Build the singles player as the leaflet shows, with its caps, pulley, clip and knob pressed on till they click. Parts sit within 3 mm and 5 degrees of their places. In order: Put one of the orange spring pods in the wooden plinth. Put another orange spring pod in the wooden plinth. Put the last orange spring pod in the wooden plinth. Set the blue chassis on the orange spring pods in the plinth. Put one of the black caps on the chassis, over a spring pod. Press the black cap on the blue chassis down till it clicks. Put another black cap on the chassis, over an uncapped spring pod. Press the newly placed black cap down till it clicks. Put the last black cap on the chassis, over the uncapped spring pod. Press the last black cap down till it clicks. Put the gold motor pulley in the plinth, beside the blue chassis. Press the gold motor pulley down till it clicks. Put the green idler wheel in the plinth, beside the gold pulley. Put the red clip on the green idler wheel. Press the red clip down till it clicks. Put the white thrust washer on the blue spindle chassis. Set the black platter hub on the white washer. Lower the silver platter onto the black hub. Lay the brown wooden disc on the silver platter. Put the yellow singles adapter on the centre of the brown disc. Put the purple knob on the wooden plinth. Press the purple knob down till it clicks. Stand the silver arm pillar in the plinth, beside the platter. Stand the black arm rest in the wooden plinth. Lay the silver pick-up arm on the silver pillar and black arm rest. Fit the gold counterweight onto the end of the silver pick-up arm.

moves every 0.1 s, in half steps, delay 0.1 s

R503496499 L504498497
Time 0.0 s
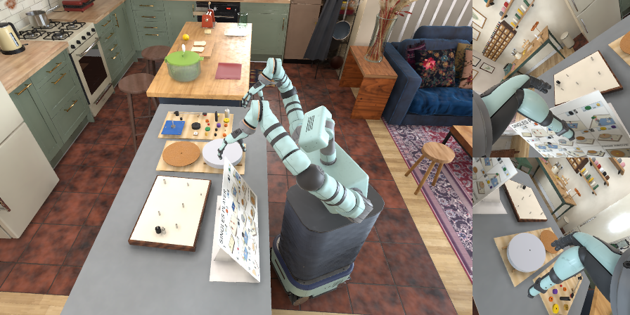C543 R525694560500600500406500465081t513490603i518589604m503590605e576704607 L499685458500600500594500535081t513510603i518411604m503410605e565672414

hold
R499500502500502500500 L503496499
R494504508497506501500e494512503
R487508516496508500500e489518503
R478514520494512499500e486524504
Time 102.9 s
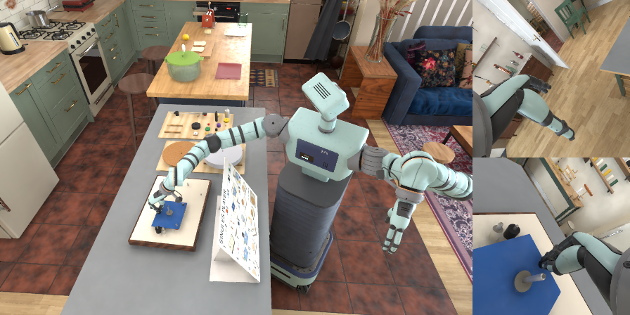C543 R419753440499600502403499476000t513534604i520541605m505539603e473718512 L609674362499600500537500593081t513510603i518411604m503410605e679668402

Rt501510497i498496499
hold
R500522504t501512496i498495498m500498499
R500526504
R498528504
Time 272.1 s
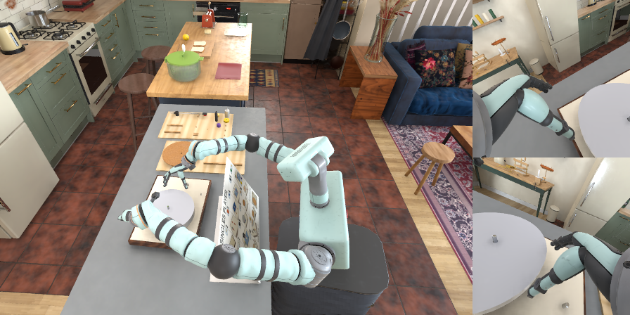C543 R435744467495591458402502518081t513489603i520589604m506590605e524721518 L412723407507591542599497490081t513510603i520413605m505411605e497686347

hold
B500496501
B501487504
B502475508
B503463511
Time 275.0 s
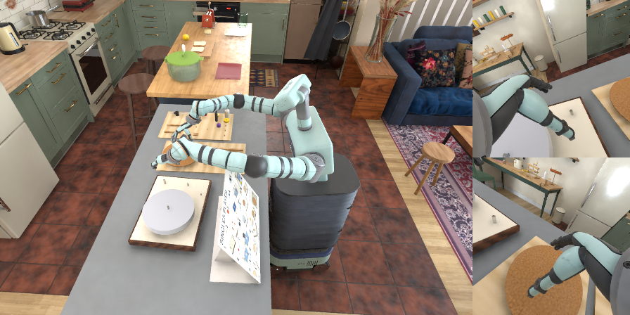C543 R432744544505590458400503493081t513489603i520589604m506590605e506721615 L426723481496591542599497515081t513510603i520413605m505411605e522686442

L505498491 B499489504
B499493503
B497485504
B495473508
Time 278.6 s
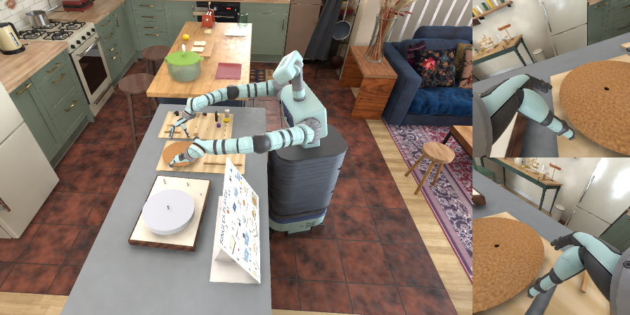C543 R421760575507591459401502488081t513489603i520589604m506590605e497727646 L431759519492591542597497525081t513510603i520413605m505411605e531707500

R506500501 L506500501
hold
hold
L504496502
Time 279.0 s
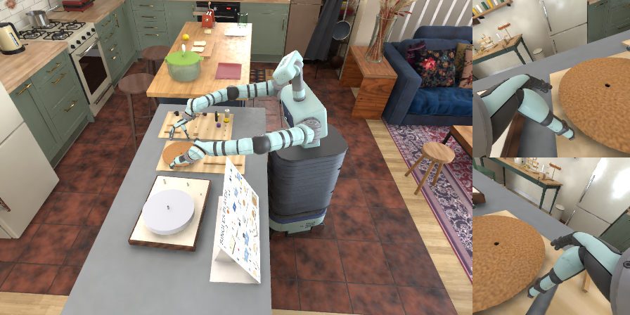C543 R421761575507591459401502488081t513489603i520589604m506590605e497727647 L432761519492590542597497525081t513510603i520413605m505411605e531708500

hold
hold
R504496502
hold
L504496505
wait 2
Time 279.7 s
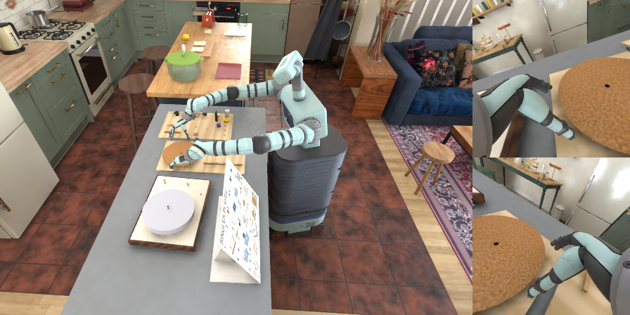C543 R421761575507591459401502488081t513489603i520589604m506590605e497727646 L432761519492590542597497525081t513510603i520413605m505411605e531708500

hold
R504506502498502499500 L506506501499500502500
R504516505 L506514501
R505518503 L504516502
R504514500 L503516504
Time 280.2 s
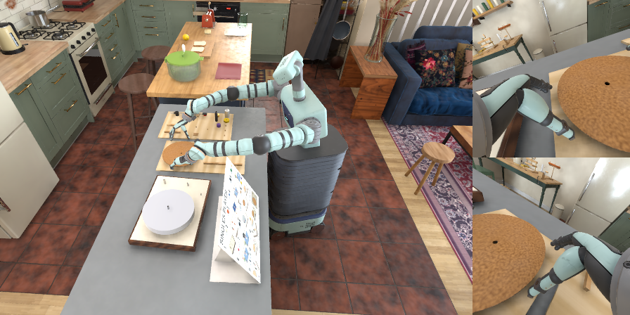C543 R421763575507591458401502489081t513489603i520589604m506590605e497729647 L432763519491591541597498525081t513510603i520413605m505411605e531709500

R505512496 L502510508
R506506489 L501504514
R508500486 L502500517
R507498488 L502498517
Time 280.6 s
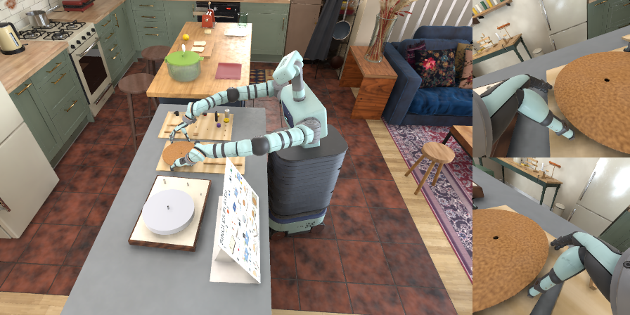C543 R422767573507591458401503489081t513489603i520589604m506590605e497730645 L431766521491591541597498525081t513510603i520413605m505410605e531711501

R506498489 L501500519498502499500
R506498489 L500500516
L502498513t502500500
Rm500499501 Li502498499
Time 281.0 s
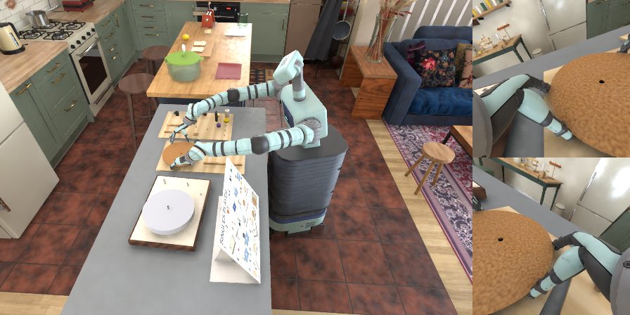C543 R422767571507591458401502489081t510489603i519590604m505590605e497730643 L431766523491591540597498525081t510511603i518412605m505410605e530711502

Rt504501501i502498501 Lt505500501
Rt505501501 Li503499500
R505498496i503498501 Lt506499501i504498500
R505490496t506501501 L504492509
R505480496 L504482509t507499501i504499500m501501501
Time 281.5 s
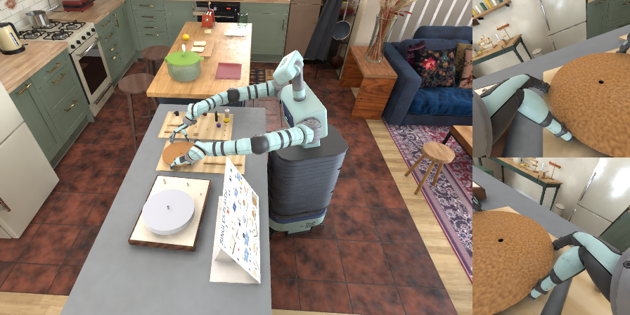C543 R422767571506591458401502490081t510489603i518590604m506590605e497730643 L431766523491591540597498525081t510511603i518411604m505410605e530710502

R506462497t507502501i504498501 L504464509502500501500i505499500m500501500
R508446498498498499500t508502501 L506446510t507499501i505500500
R510432499498496499500t508502501i504497501 L511430513500498500500t508498501e504462509
R510418499498494499500t508502501 L515420515500496500500m500499500
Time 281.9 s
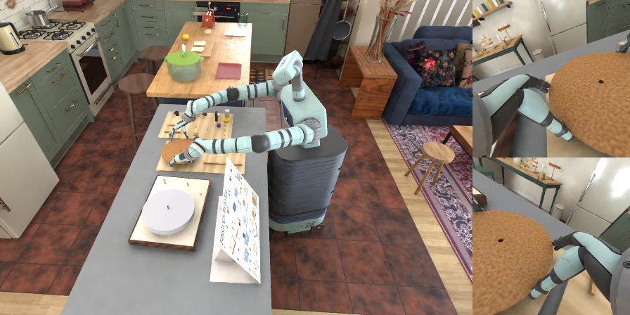C543 R422760571507591458401503489081t510489603i519590604m506589606e497727643 L431760523491591541597498525081t511511603i520409604m506411605e531707501

R514410503499492502500 L521410520500494500500t508498501i504502501
R522410510499492502500t509502501e500456509 L529408527502494501500
R533416515498494499500 L538416532502496501500
R541428522498494499500t510502501i504496501 L545430538500496500500t509497501
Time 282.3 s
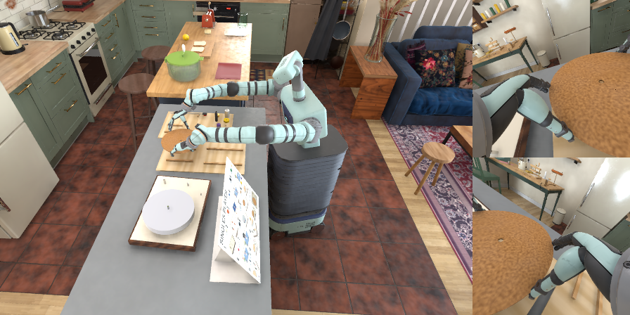C543 R423743573508591459401502485081t511489603i520590604m506589606e496718646 L435742525489591540595498530081t511511603i520410604m506410605e535693501

R541446524500494500500t510503501 L548448542500496500500i504503501
R543462525500494500500 L547462543501496498500
R541478522 L543476539t509497501e519462510
R536486517499496497500i503496502 L537486533500498500500i503504501
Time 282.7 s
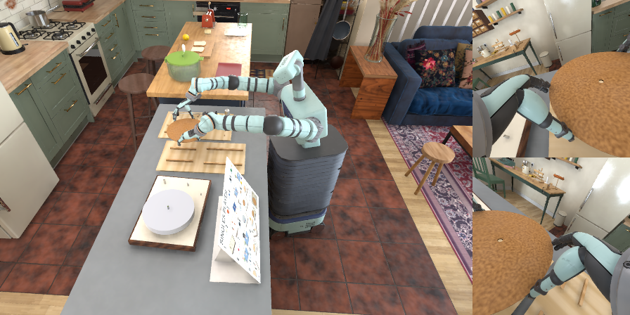C543 R431731580509591459402501481081t512489603i520590604m506589606e497714656 L444731532487591540594499533081t511511603i520409604m506410605e543680499

R530490512t510504502 L530492530
R524494506i502495502 L522494523t510497501i503504502
R518496501498498499500 L514496517
Rt511504501i502495501 Li503505502
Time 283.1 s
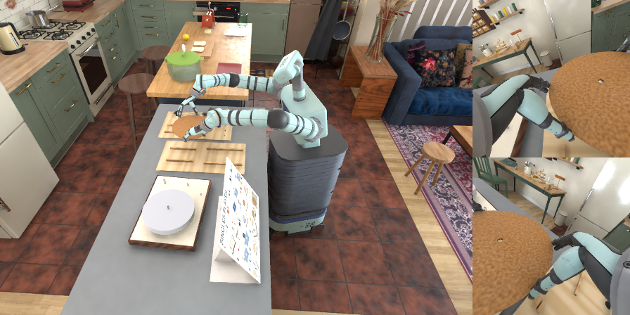C543 R436729584510591459402502480081t511489603i521590604m506589606e497714663 L450729537487591539594499534081t512511603i520409603m506410605e547674500

hold
R506498492t511504501i503495501 Lt510496501i503506502
hold
Rt511505502 Lt510496501
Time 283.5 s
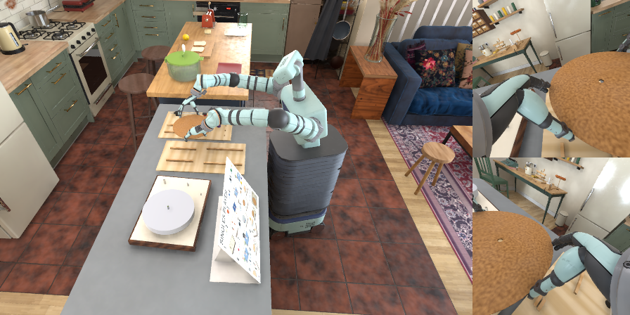C543 R437729584511591459402502479081t512488603i520589604m506589606e498714664 L451729537487591540594498534081t512511603i520410604m506410605e547674500

Ri503494502
Rt512506502i502493502 Lt510495501 B500502499
R506496492i502492502 B501503499
Rt512506502i502491502 Lt511494501 B501504499
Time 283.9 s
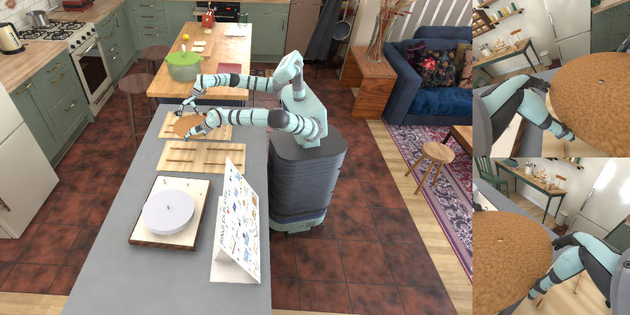C543 R437730584511590459402502479081t512488603i520589604m506589606e498714664 L451729537487591539594498534081t512512603i520410604m506410605e547674500

Rt512507502i502490503 B501505499
Ri502489502 Lt512494501i502506502 B501506498
Ri502488503 B501506498
Rt511507502i502488503 Lt511496500 B502507498
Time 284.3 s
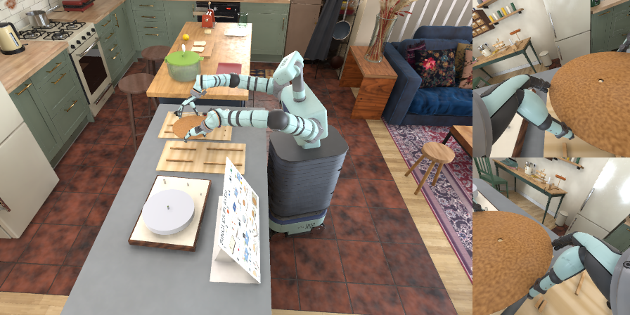C543 R437730583511591459402502480081t513488603i520587605m506589606e498714662 L451729535488591540594498533081t512509603i520409604m506410605e547674498

Ri503488503 Lt511498500i503508503 B502508497
B502509497
Rt510507502i503489502 Lt509498500 B502509498
Rt510508502 Lt508496500i503507502 B502509497
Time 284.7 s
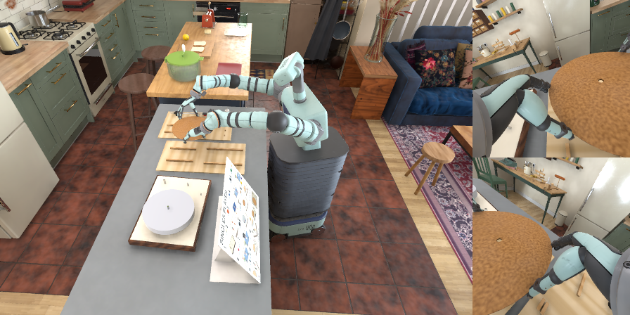C543 R436730581510591459402502481081t513488603i519584606m506589606e498714659 L450729533488591540595498533081t512511603i520411604m506410605e546674495

Lt506495501 B502510497
B502510497
Rt510510503i503492501 Lt505494501i504504501 B502510497
Rt509511503 Lt502493501 B502510497
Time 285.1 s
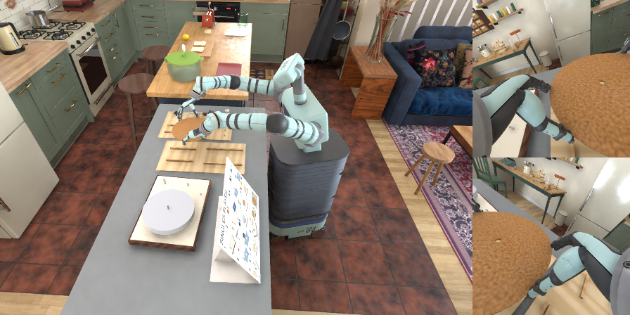C543 R436729578510591459402502482081t514487602i519583606m506589606e499714656 L450729530488591540595498532081t511513601i519413605m506410605e545674492

Rt509512503 Lt505494502i505503501 B502511497
Li505502501 B502510497
Rt509512503 Lt508496501 B502510497
Ri503491502 Li506503501 B502510497
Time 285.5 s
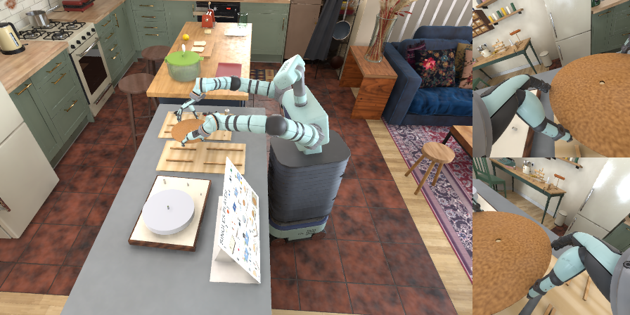C543 R436729575510591459402502483081t513488603i520583606m506589606e499714652 L449729527488591540595498532081t509511602i519412605m506410605e544674488

Li506503501 B502509497
Rt509511503 B502508497
B501508498
B501507498
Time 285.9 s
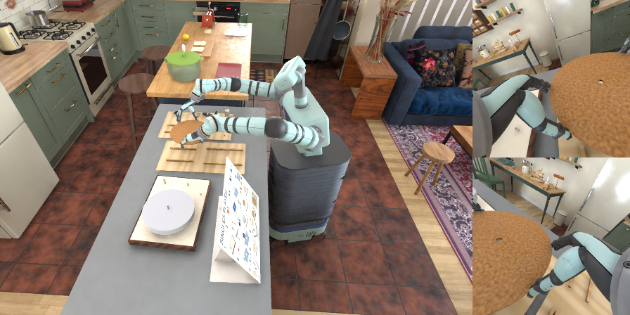C543 R436729572509591459401502484081t513490603i520584606m506589606e500714649 L448729524489591540595498531081t510508602i520410604m506410605e543674484

Rt509510502 Li505505502 B502506498
Li505506502 B501505498
Rt509509502 B501505498
B501504499
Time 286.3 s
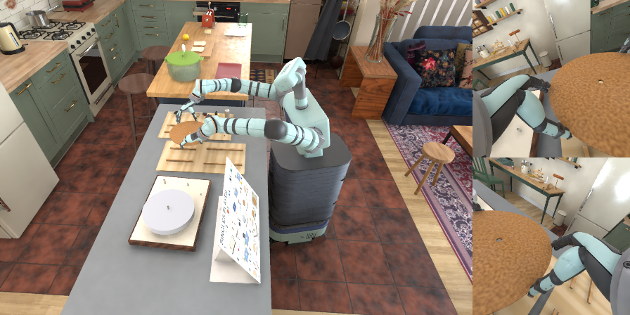C543 R436730570509591458401502484081t513490603i520585606m506589606e500714647 L448729522489591540595498530081t510508602i520409604m506410605e542674482

Rt509508502 Li505507502 B501503499
Rt509507501
Rt509506501
hold
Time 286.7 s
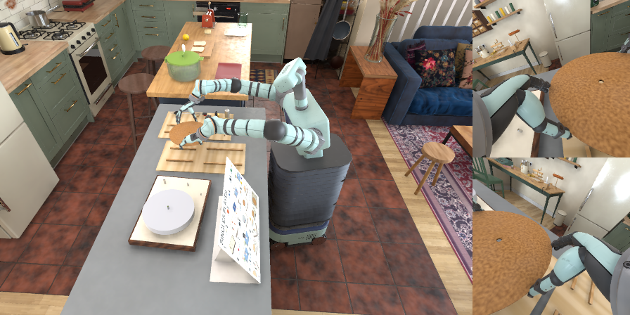C543 R436729569509591458401502485081t513490603i520584606m506589606e500714646 L448729521489591540595498530081t510508602i520410604m506410605e542674480

Rt508505501 B500501500
Rt508503500 Li505508503 B500503500
Rt507503500 B500504499
B501504498
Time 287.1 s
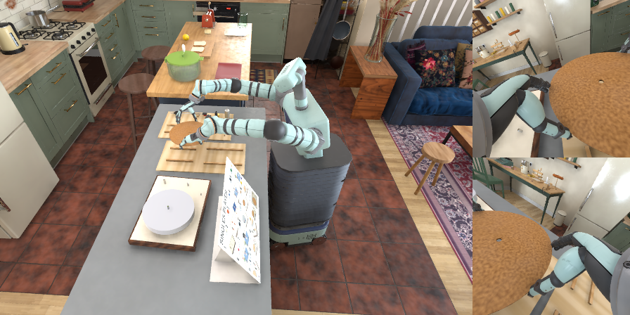C543 R436729569508590458401502485081t513490603i520584606m506589606e501714646 L448729521489591540595498530081t510508602i520410604m506410605e542674480

Rt508503500 B501505498
Rt505504501 B501506498
Rt504505501i503490502 Li504508502 B502507498
Rt502506501 B502508498
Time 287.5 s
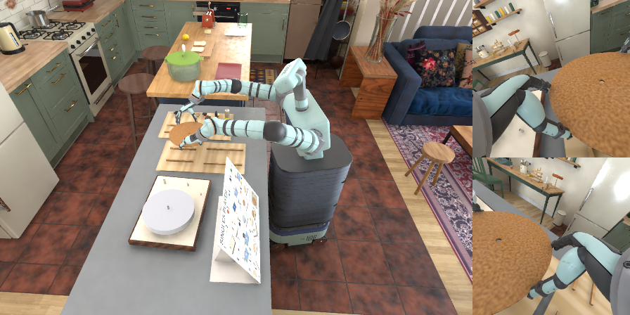C543 R436730568508591458401502486081t513488602i520584606m506589606e501714644 L447729520489591540596498529081t510508602i520411604m506410605e541674478

Rt505506501 Li504507502 B502508498
Rt505505501 B502509497
B502510497
Rt504504501 B502510497
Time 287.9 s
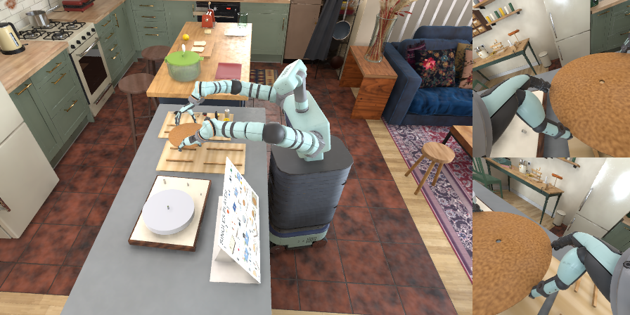C543 R435730565508591458401502487081t511490602i519584606m506589606e501714641 L447729517490591540596498529081t510509602i520411604m506410605e540674475

Rt502504501 B502510497
Rt506504501i504491501 Li504506502 B502510497
Rt505504501 B502510497
B502510497
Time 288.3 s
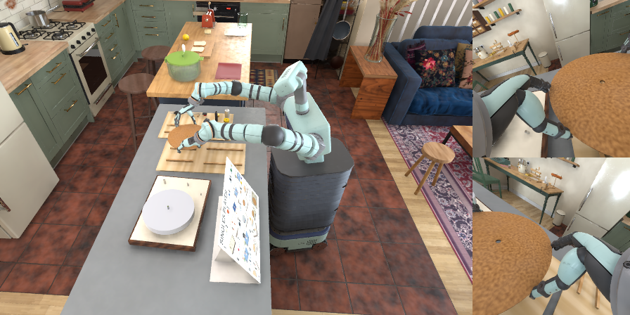C543 R435730562507591458401502488081t510489601i519583606m506589606e502714637 L446729514490591540596498528081t510509602i520411604m506410605e539674471

Rt506504501 B502510497
Ri504490502 B502510497
Rt503504501 B502509497
Rt505503501 B502509497
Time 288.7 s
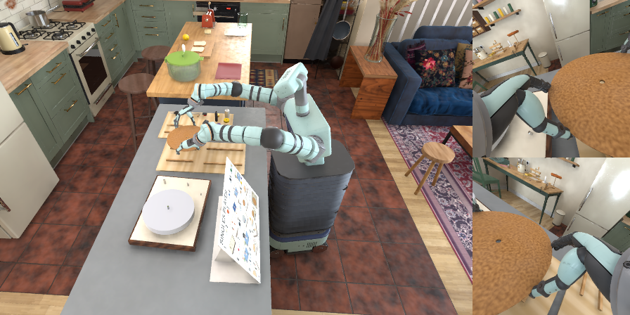C543 R435730560507591458401502489081t511490602i519583605m506589606e502714634 L445729511490591540596498527081t510509602i520411605m506410605e538674467

Rt506503501 B502509497
Li503505501 B502508498
Rt505504501 B501507498
Rt506505501 B501507498
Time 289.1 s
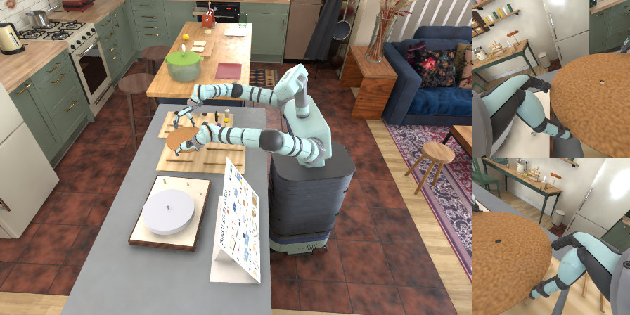C543 R434730557507591458401502490081t511489601i519583606m506589606e502714631 L444729509491591540597498526081t510509602i520412605m506410605e537674464

Li504503501 B501506498
Rt502504501 B501505498
Rt505503501 B501504499
Rt507503501 Li504502501 B501503499
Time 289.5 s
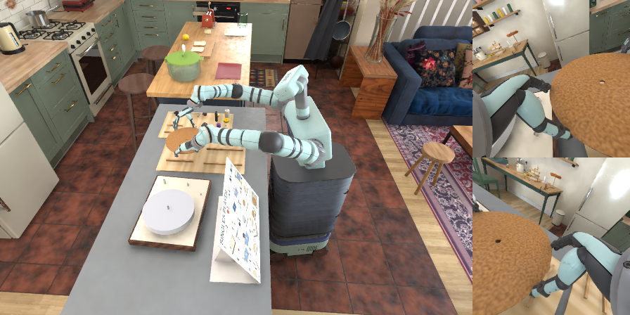C543 R434729555506591458401502490081t510491602i519583606m506589606e503714629 L444729507491591541597498525081t510509602i520412605m506410605e536674461

Rt507504501
Rt505504501
Rt506503501 Li505503501 B500501500
Rt505503501 B500502500
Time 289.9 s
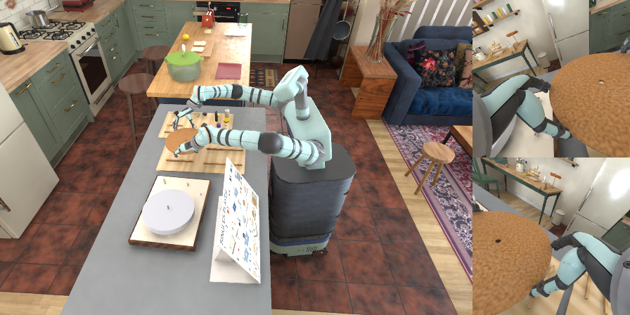C543 R434730555506591458401502490081t511491602i519583606m506589606e502714628 L444729506491591541597498525081t510508602i520411604m506410605e536674461

Rt502504501 B501503499
Rt505504501 Li504504501 B501504499
Rt506504501 B501505498
B501506498
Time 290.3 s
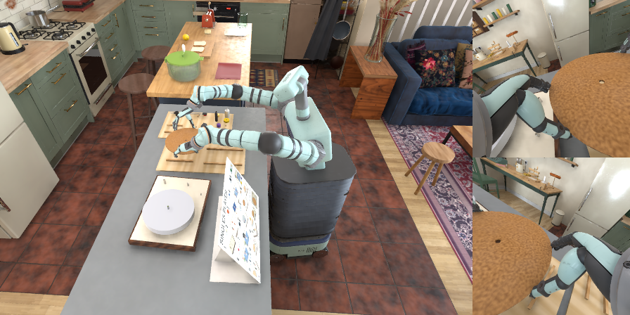C543 R434730554506591458400502491081t510490602i519583606m506589606e503714627 L444729506491591541597498525081t510508602i520411604m506410605e536674460

Rt504504501 B502508498
Rt506503501 B502509497
Rt505504501 B502509497
Rt502504501 B502509497
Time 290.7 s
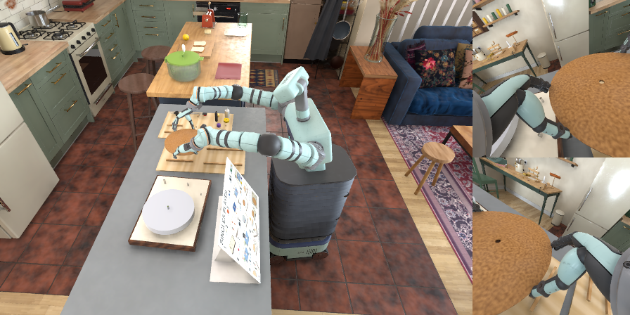C543 R434729552506591458400502491081t511490602i519583606m506589606e503714625 L443729504491591541597498524081t510508602i520410604m506410605e535674457

Rt505504501 B502510497
Rt507503501 Li504505501 B502510497
Rt506503501 B502510497
Rt505503501 Li503507502 B502510497
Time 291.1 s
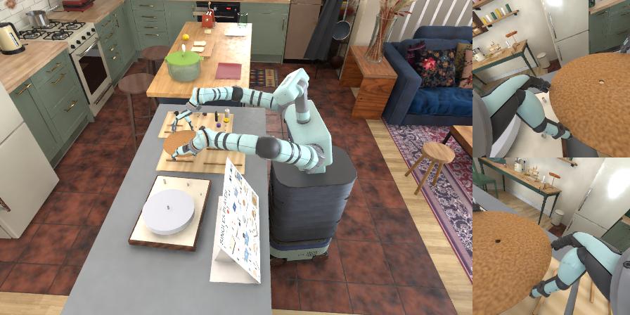C543 R433730549505591458400502492081t511490602i519583606m506589606e503714621 L442729501492591541597498523081t510508602i520411604m506410605e533674453

Rt506504501 Li503509503 B502509497
Rt505504501i504491501 Li503511503 B502508498
Rt502504501 B501508498
Rt505504501 B501507498
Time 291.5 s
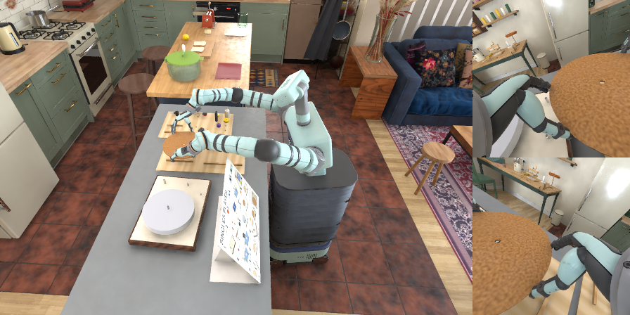C543 R433729547505591458400502493081t511490602i519582606m506589606e503714618 L441729498492591541597498522081t510508602i520412604m506410605e532674450

Rt507504501i504491502 Li503510502 B501506498
Ri504490502 Li503510502 B501505498
Rt505504501i504491502 Li503511503 B501503499
Rt507503501 Li503512503
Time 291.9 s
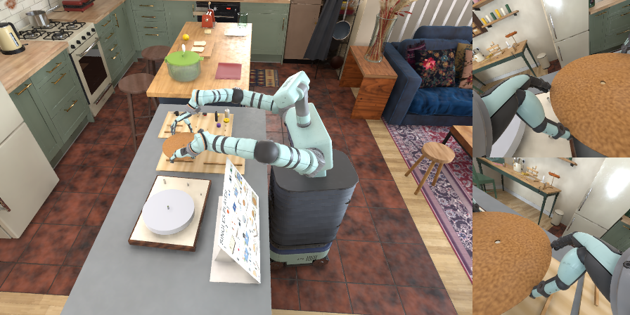C543 R433729545505591458400502493081t510490602i520582606m506589606e503714616 L441729496492591541598498522081t510509602i520414605m506410605e531674447

Rt505503501 Li503511502 B500501500
Rt506503501
Rt503505502i504493501 Li503508501 B500502499
Rt504506502 B500503499
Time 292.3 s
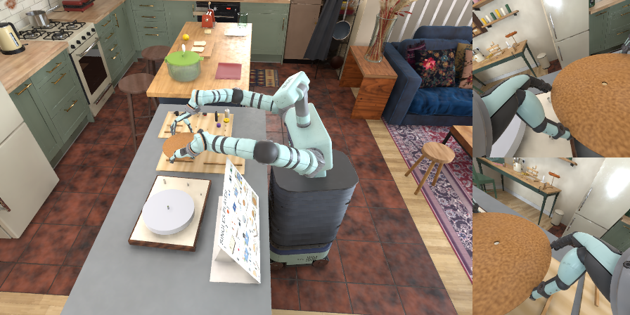C543 R433730545505591458400502493081t509488601i520581606m506589606e503714615 L441729496492591541598498522081t510509602i519418606m506410605e531673447

Ri505494501 Li503508502 B500503499
Rt508505501 B501504499
Ri505494501 Li503508502 B501505498
Rt508504501i504494501 Li504506501 B500506498
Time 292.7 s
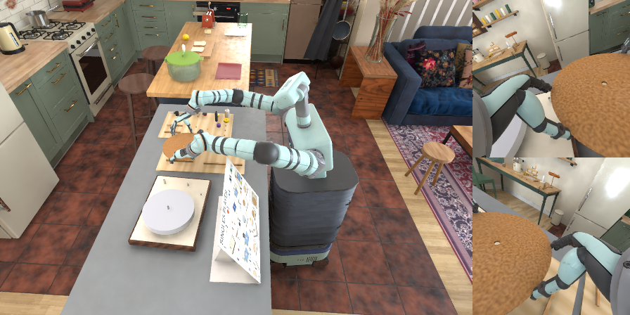C543 R433729544505591458400502494081t509489601i520582606m506589606e504714614 L440729495492591541598499522081t510508602i519417606m506410605e531674446

Rt506504501 B500507498
Rt507503501 Li504505501 B501508498
Li504505501 B501509498
Li504504501 B500509497
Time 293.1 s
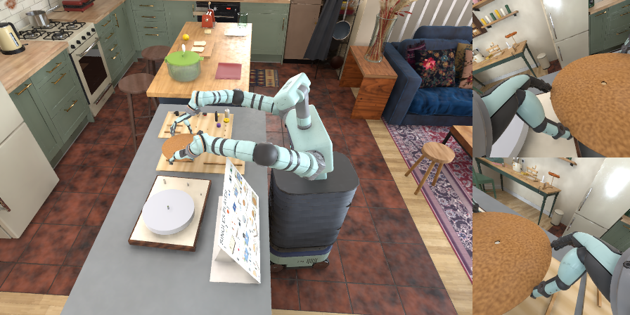C543 R433729542505591458400502494081t509490602i520583606m506589606e504714612 L440729493492591541598499521081t510508602i519417606m506410605e530673443

Rt504504501 B500509497
B501510497
Rt508503501i503494501 Li505505501 B501510497
Rt507503501 B501510497
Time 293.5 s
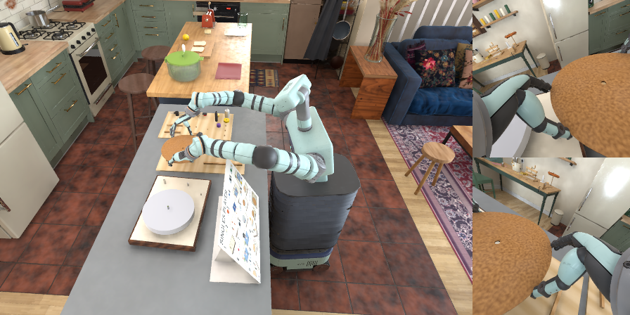C543 R433729539504591458400502495081t509491602i520583606m506589606e505714609 L440729490493591541598499520081t510508602i519416606m506410605e530673440

Rt508503501 Li505504501 B501511497
Rt504504501i503493501 B501511497
Rt507503501 Li504505501 B501510497
Rt508503501 B500510497
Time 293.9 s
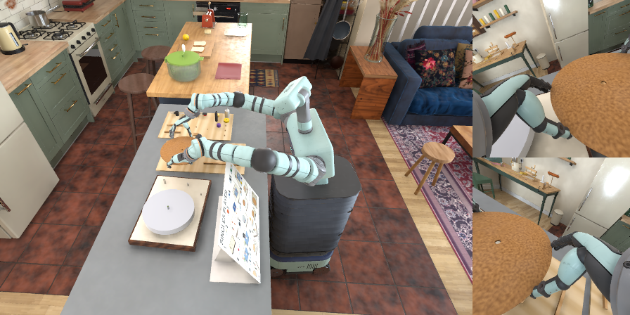C543 R433730536504591458400502496081t509491602i520583606m506589606e505714605 L439729487493591541598498519081t510508602i520415605m506410605e529674436

Rt508503501i503492502 B500510497
Ri503491502 B501510497
Rt506504501 B501509497
Rt507504501 Li504506501 B501509497
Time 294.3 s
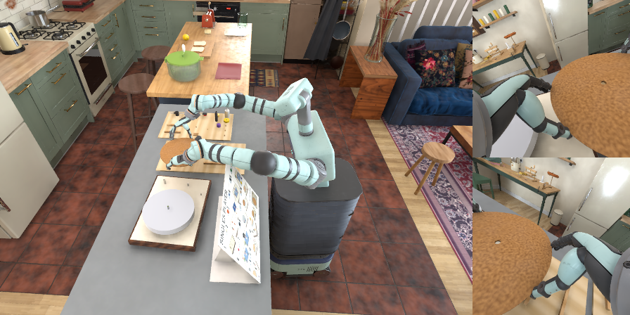C543 R433729533503591458400502497081t509490601i519583606m506589606e506714601 L439729484494591541598499518081t510508602i520415605m506410605e528674432

Rt506504501 B501508498
Rt507503501 B500507498
Rt504503501 B500507498
Rt507503501i503492501 Li503507501 B500506498
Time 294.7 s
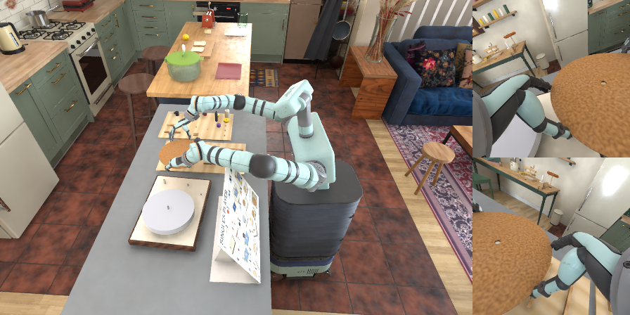C543 R433730531503591458400502498081t509491602i519583606m506589606e507714599 L438729482494591541598498517081t510508602i520416605m506410605e527674429

Rt508504501 B500505499
Rt507504501i504493501 Li503507502 B501504499
Rt504504501 Li503508502 B501503499
Rt508503501 Li503509502 B500502499
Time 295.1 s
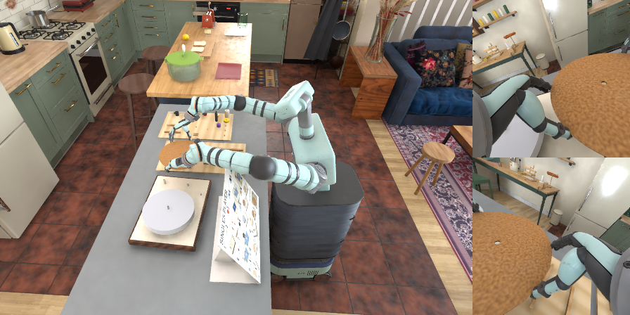C543 R433729529503591458400502498081t509490601i519582606m506589606e507714597 L438729480494591541599498517081t510508602i520416605m506410605e527674427

Rt507503501
Rt508503501i504492501
B500501500
Ri504491501 Li503509502 B500502500
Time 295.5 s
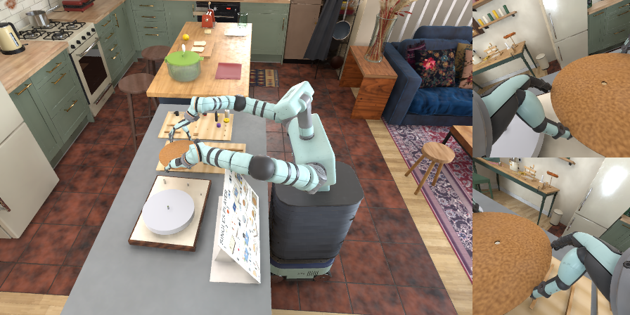C543 R433729529503591458400502498081t509490601i519582606m506589606e507714596 L438729480494591541599499517081t510508602i520417606m506410605e526673427

B500503499
Rt507504501 Li503510502 B500504499
Rt506504501 Li503509501 B500505499
Rt507504501 Li503508501 B501505498
